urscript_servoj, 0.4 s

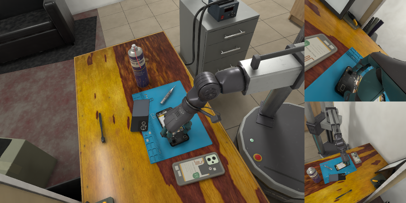R joints 55 86 118 12 -51 -20, 482 -549 24, -1 0 -100, 77 -64 -1, 52, tips 15 14 122, 24 81 123, 6 81 122, -9 31 78, -18 32 70. Torso joints 531. Camera 762 -408 665, -47 -38 -80, -47 87 -13
servoj([0.9636, 1.4941, 0.118, 0.2021, -0.8842, -0.3504])
rq_move(113)
set_thumb([0.015, 0.014, 0.122])
set_index([0.024, 0.081, 0.123])
set_middle([0.006, 0.081, 0.122])
set_ring([-0.009, 0.031, 0.078])
set_little([-0.018, 0.032, 0.070])
set_torso([0.531])

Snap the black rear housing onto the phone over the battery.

servoj([0.9653, 1.5593, 0.116, 0.1950, -0.9455, -0.3375])
rq_move(45)
set_thumb([0.015, 0.001, 0.122])
set_index([0.024, 0.094, 0.122])
set_middle([0.007, 0.095, 0.123])
set_little([-0.017, 0.033, 0.071])
